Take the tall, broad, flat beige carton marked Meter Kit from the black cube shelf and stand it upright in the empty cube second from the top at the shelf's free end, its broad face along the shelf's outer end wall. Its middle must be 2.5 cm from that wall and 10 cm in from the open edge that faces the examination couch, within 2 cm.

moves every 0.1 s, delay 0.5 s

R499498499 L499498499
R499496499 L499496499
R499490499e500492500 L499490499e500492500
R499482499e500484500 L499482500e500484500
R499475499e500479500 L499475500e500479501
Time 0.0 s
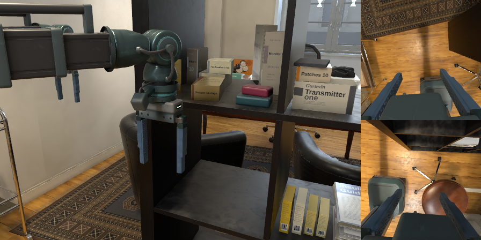C518 R492576396500600500588500452080e469513384 L391576536500600500589500454080e380513513

R499470500e500477501 L499470499e500477500
R500469500e500477501 L500469499e500477500
R500470499e500478500 L500469499e500478500
R499469499e500478500 L499469499e500478500
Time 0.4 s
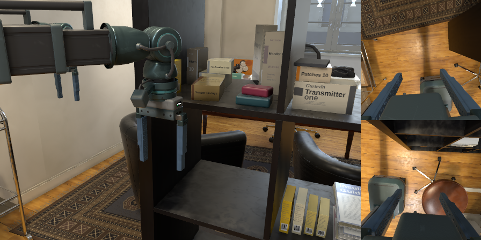C518 R492572396500600500588500452080e469509384 L391572536500600500589500454080e380509513

R499470499e500478500 L499470499e500478500
R499471500e500478500 L499471500e500478501
R499475499e500478500 L499475500e500478501
R499483499e500484500 L499482499e500484500
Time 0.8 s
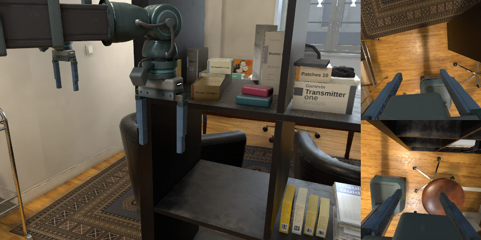C518 R492563396500600500588500452080e469502384 L391563536500600500589500454080e380502513

R499493499 L499493499
hold
hold
hold
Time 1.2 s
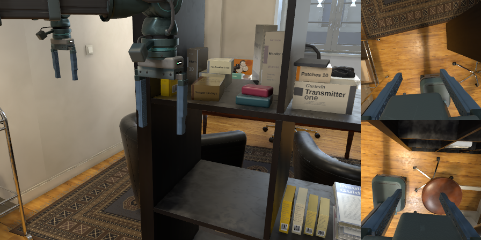C518 R492553396500600500588500452080e469492384 L391554536500600500589500454080e380492513

hold
R504498504503500498500
R510498509507500496500
R516496512511499494500
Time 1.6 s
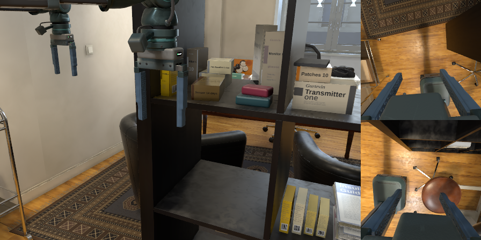C518 R492551396500600500588500452080e469488384 L391551536500600500589500454080e380488513

R520494515513499493500
R523492519515499492500
R524488521517499491500
R524485520518499491500
R523482519517499491500
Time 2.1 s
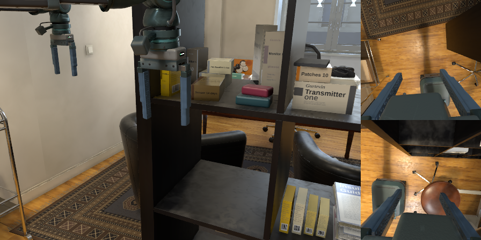C518 R495551399504600506588500453080e470488383 L391551536500600500589500454080e380488513

R522480518517499491500
R521477517517498491500
R520474515517498491500
R519472515517499491500
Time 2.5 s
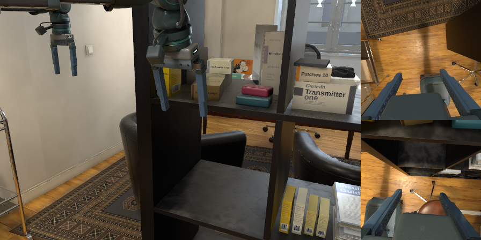C518 R505547407515595529589500454080e472488379 L391551536500600500589500454080e380488513

R518470513517499491500
R517467513518499491500
R518466514518499492500
R519464517517498492500
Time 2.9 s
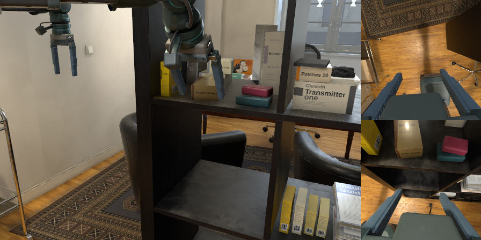C518 R516538416526580555590500457080e476488372 L391551536500600500589500454080e380488513

R521463524517498492500
R523463530517498492500
R524466536515497493500
R524471540512497495500
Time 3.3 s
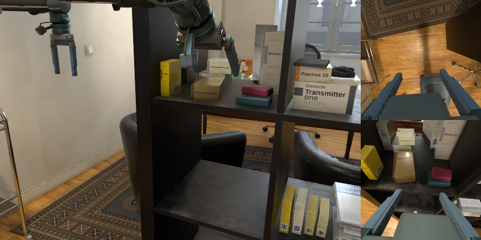C518 R522527421533562571591500458080e477488369 L391551536500600500589500454080e380488513

R524477543510497496500
R523482544507497497500
R522485545506497498500
R521487546505497498500
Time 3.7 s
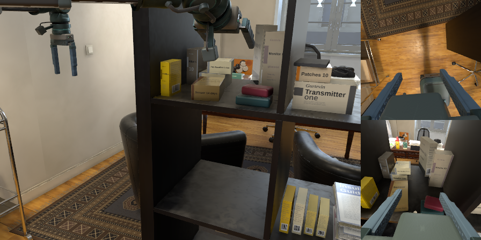C518 R532513433536540584592500461080e484488371 L391551536500600500589500454080e380488513

R521488545504498498500
R521489545504498498500
R522489545504497499500
R522490545504497499497
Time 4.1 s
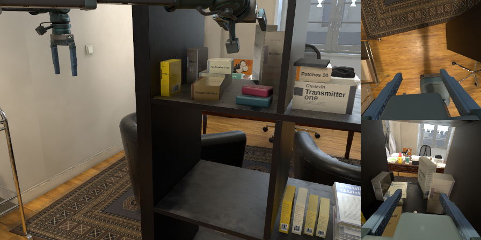C518 R544504454533526591594500466080e500488387 L391551536500600500589500454080e380488513

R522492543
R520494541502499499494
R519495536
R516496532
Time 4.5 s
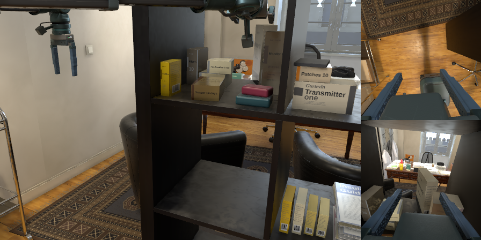C518 R552501472530520593595500469080e509488400 L391551536500600500589500454080e380488513

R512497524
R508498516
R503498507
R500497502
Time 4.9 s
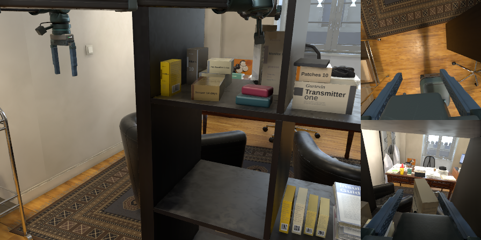C518 R562499491528517594596500472074e521488417 L391551536500600500589500454080e380488513

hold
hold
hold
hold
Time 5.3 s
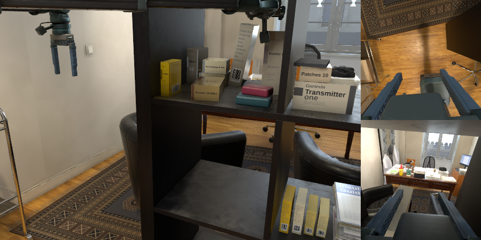C518 R567499501528517595596500472074e527488428 L391551536500600500589500454080e380488513

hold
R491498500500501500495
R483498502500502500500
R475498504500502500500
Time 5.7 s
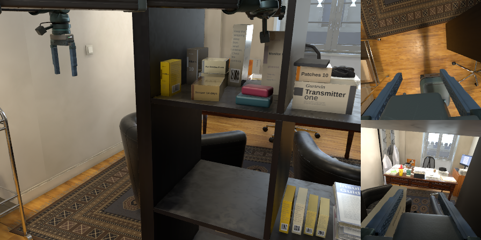C518 R567499501528517595596500471074e528488428 L391551536500600500589500454080e380488513

R471498504500503500500
R468499504499503500500
R470500504499503500495
R481504503497502501494
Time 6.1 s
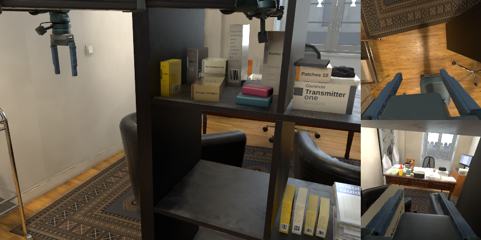C518 R564499501529517594595500470074e524488429 L391551536500600500589500454080e380488513

R491509502495501502500
R498512500494500502500
R499512499494500502500
R499511499494500502500
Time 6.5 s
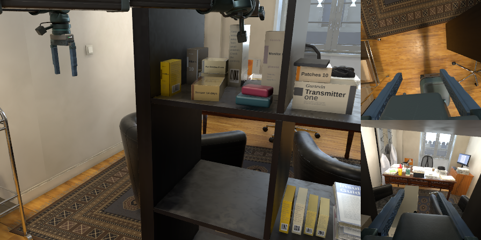C518 R553499503533517593594500467064e513488430 L391551536500600500589500454080e380488513

R498511499494500502500
R498511498494500502500
R498511498494500502500
R499510498495500502500
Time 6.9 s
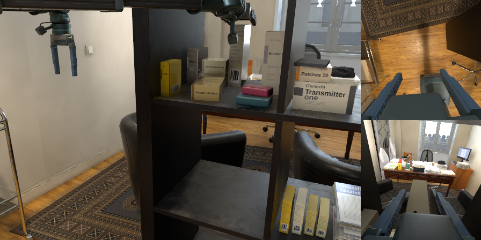C518 R550505504534526591594500465063e508488432 L391551536500600500589500454080e380488513

R499508498496500502500
R499504498497500501500
hold
hold
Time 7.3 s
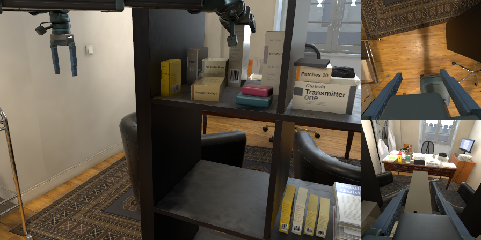C518 R550510503533534588594500465063e508488433 L391551536500600500589500454080e380488513

R499497499500500500495
hold
hold
hold
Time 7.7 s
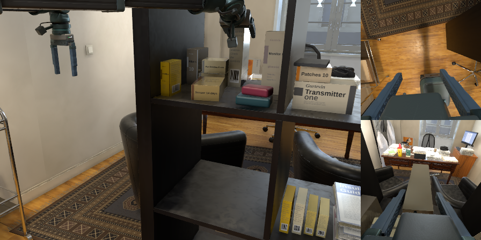C518 R550513503532539586594500465063e509488434 L391551536500600500589500454080e380488513

R499498500500500500495
hold
R498497499500500500495
R498497499
R499497499500500500495
hold
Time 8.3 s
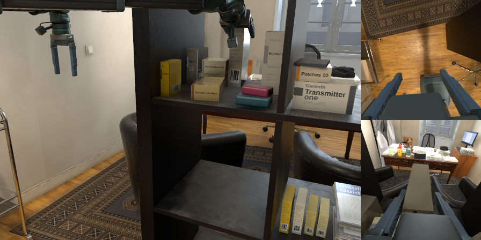C518 R550513503532539586594500465054e509488434 L391551536500600500589500454080e380488513

R499498499500500500495
hold
hold
hold
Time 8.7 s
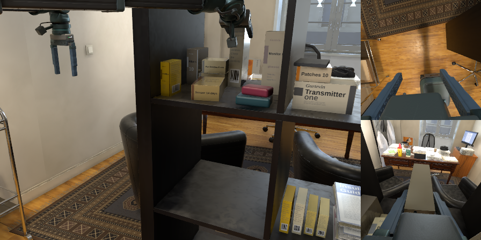C518 R549513503532539586594500465048e509488434 L391551536500600500589500454080e380488513

R499498499500500500495
R500497499
R500494499502500499500
R501489499504500498500
R501484498506500498500
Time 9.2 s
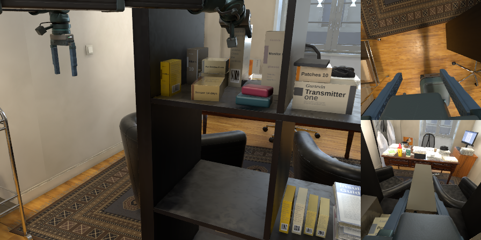C518 R549513503532539586594500465042e509488434 L391551536500600500589500454080e380488513

R501482495507501497504
R502479489508503497500
R502476483509504496500
R502475479509504496500
R502476478509505496500
R502480481507504497500
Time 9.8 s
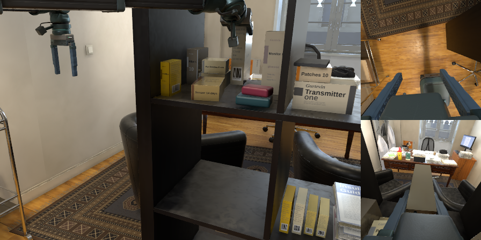C518 R550510503533534588594500465041e509488433 L391551536500600500589500454080e380488513

R501484486505503497500
R500489492
R499494497
R499496499501500500500
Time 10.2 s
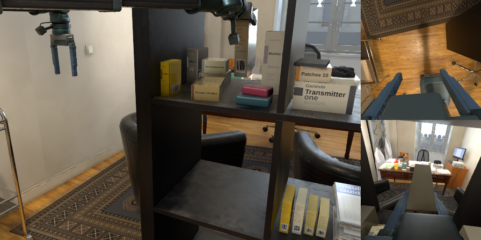C518 R552502497538522590592500461041e506488426 L391551536500600500589500454080e380488513

hold
R499497499
R498497498
R496496492
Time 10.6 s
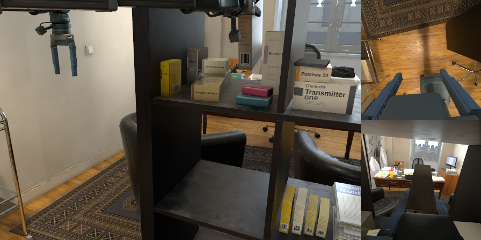C518 R553496491543513589590499456041e504488421 L391551536500600500589500454080e380488513

R492495483501500499500
R488494473502499499500
R484493465
R480494458
R477496454501500499500
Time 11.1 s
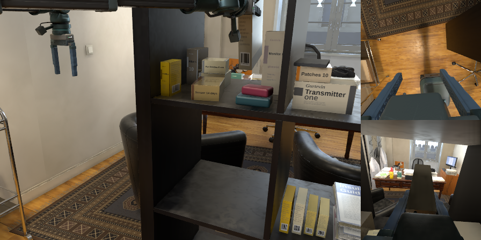C518 R552496491543513589590500456041e504488421 L391551536500600500589500454080e380488513

R475496452
R475497451
R475497450
R476497451
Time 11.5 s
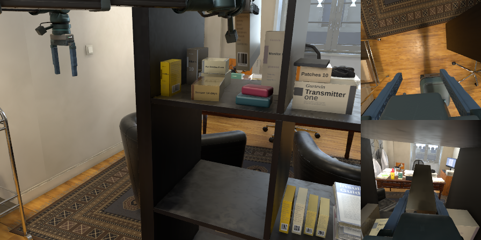C518 R548495478543511590590500457041e500488411 L391551536500600500589500454080e380488513

R476497451
R476497452
R475497452
R475497451
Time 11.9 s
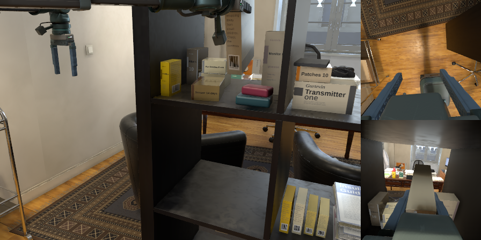C518 R536495455543511590590500457041e487488388 L391551536500600500589500454080e380488513

R475498451
R475500452500500500500
R474508457496500502500
R474517465492500504500
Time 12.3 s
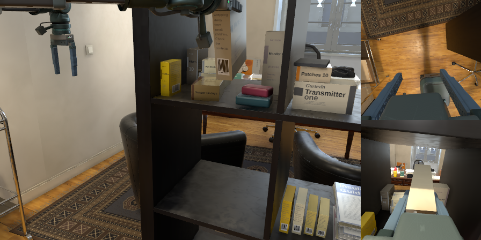C518 R528495437543510590590500457041e479488374 L391551536500600500589500454080e380488513

R478523479490500505500
R482525491489500505500
R487521497491500504500
R491514497494500503500
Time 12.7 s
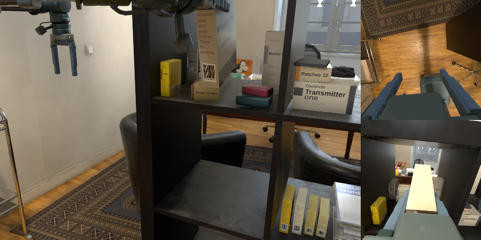C518 R518496416543512590590500457041e468488356 L391551536500600500589500454080e380488513

R495506497497500502500
hold
hold
hold
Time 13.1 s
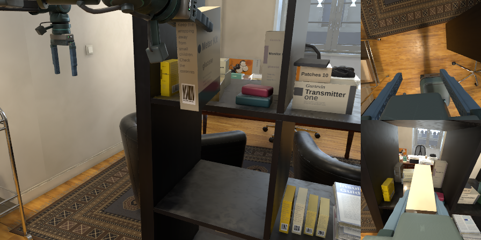C518 R509507409541530586590500457041e458488349 L391551536500600500589500454080e380488513

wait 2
R498500499 L499500499
R498503499e500505500 L499503499e500505500
R499507500e500509501 L499508499e500509500
R499511500e500513501 L499511500e500513500
R499515499e500517500 L499515500e500517500
